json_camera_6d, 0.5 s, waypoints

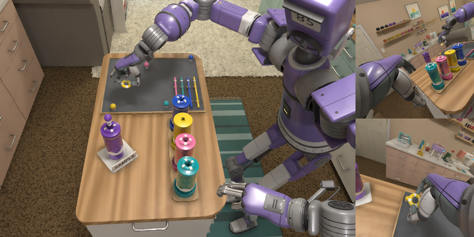R -198 -127 1022, -8 79 60, -99 -13 4, 20, tips 17 22 107, 17 70 108, 6 44 68, -10 41 61. L 153 200 658, -33 34 88, 87 47 15, 85, tips 15 4 124, 24 -97 125, 7 -97 125, -10 -40 66. Base. Camera 849, 5 -64 -76
{"right": {"position": [-0.198, -0.127, 1.022], "rotation": [-0.110, 0.594, -0.797, -0.991, -0.130, 0.040], "gripper": 0.020, "thumb": [0.017, 0.022, 0.107], "index": [0.017, 0.070, 0.108], "middle": [0.006, 0.044, 0.068], "ring": [-0.010, 0.041, 0.061]}, "left": {"position": [0.153, 0.200, 0.658], "rotation": [0.368, -0.811, 0.454, 0.868, 0.475, 0.145], "gripper": 0.085, "thumb": [0.015, 0.004, 0.124], "index": [0.024, -0.097, 0.125], "middle": [0.007, -0.097, 0.125], "ring": [-0.010, -0.040, 0.066]}, "base": [0.000, 0.000, 0.000]}

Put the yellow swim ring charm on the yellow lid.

{"right": {"position": [-0.090, -0.059, 0.928], "rotation": [0.442, 0.539, -0.717, -0.896, 0.313, -0.317], "gripper": 0.017, "thumb": [0.017, 0.023, 0.106], "index": [0.018, 0.067, 0.107], "middle": [0.006, 0.044, 0.068], "ring": [-0.010, 0.041, 0.061]}, "left": {"position": [0.153, 0.201, 0.658], "rotation": [0.368, -0.811, 0.455, 0.868, 0.475, 0.145], "gripper": 0.085, "thumb": [0.015, 0.004, 0.124], "index": [0.024, -0.097, 0.125], "middle": [0.007, -0.097, 0.125], "ring": [-0.010, -0.040, 0.066]}, "base": [0.000, 0.000, 0.000]}
